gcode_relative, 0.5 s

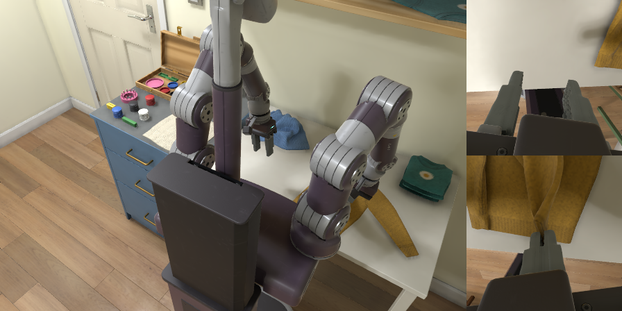R 321 -213 871, -1 23 -97, 7 -97 -23, 2. L 349 106 926, -3 -17 -98, -18 -97 18, 46. Base. Camera -496 -272 1751, 63 37 -68, 51 -86 0

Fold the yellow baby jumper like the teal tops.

T1 G91 G1 X-7.7 Y50.0 Z0.8 A-10.9 B-0.8 C11.6 S1.2
T2 G91 G1 X0.1 Y0.3 Z-0.1
